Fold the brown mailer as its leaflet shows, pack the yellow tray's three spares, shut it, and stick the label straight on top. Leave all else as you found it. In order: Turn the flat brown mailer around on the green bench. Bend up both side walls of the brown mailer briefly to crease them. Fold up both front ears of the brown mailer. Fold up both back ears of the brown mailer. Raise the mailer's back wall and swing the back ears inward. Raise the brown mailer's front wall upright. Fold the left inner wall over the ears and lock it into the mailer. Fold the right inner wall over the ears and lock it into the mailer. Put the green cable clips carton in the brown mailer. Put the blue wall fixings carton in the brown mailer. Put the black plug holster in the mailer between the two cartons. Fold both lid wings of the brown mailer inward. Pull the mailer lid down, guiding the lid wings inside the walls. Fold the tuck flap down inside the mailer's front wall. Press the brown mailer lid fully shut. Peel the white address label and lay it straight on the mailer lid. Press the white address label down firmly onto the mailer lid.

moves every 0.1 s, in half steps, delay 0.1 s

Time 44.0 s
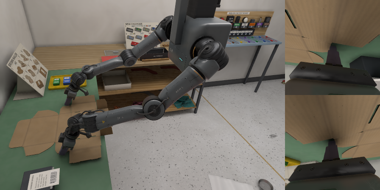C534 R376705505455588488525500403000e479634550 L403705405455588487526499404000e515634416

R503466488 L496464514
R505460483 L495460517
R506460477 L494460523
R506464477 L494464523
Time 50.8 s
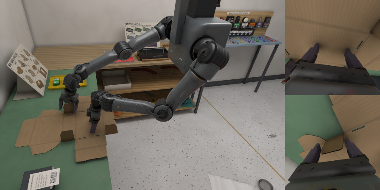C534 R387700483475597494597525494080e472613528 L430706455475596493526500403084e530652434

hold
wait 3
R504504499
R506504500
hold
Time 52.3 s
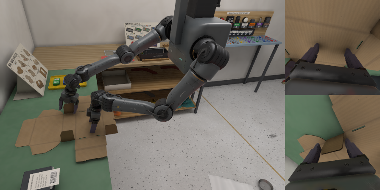C534 R387700483475597493597525494080e475620530 L430706455475596493526500403084e530652434

Re517520492
R508502500
R515504504
R519502507500502500500
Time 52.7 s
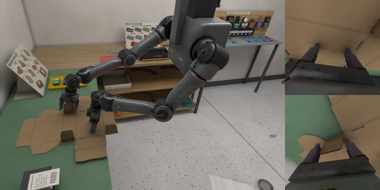C534 R388700483475597493597525494080e479627530 L430706455475596493526500403084e530652434

R523498506501502498500
R526488505502500494500
R531478508503500490500
R537474510503500488500 L509522496
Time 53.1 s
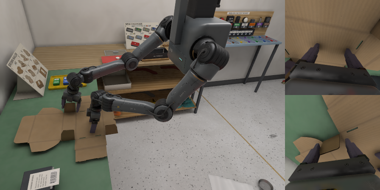C534 R392696485478597494597522493081e483633532 L430706454475597493526500403083e530652434

R539472510504500486500
R543474509504500485500
R545478510505500483500 L507522498
R549484511505500483500
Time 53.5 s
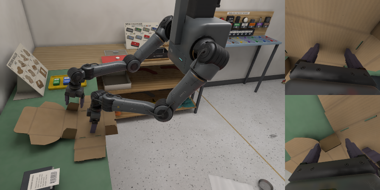C534 R400690487488599497599512494080e486637532 L431706454475597493526500403083e530652434

R549486511505500483500
R546490512505500483500
R546496512505500483500
R548504513504500485500
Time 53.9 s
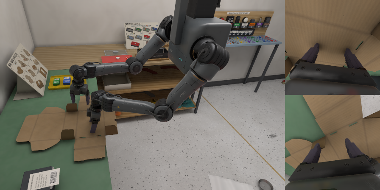C534 R409687489499600500600501494080e489639531 L431706454475597493526500403083e530652434

R552514514504500486500
R552524516504500485500
R548532515504500485500
R536534512504502486500
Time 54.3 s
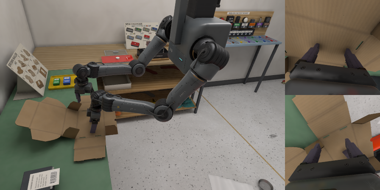C534 R418687491505600501600495494079e495644531 L431706454475597494526500403083e530652434

R524530511
L502514499
L498502499
L511490507498500506460
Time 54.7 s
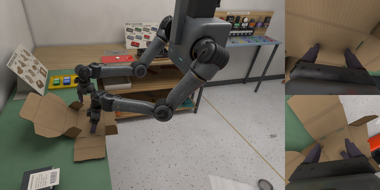C534 R420688491506600501600494494078e496645531 L431706454476597494526500403083e530652435

L538474519496500515460
L567472537494502521460
L577480554495506526460
L573490569495508528460
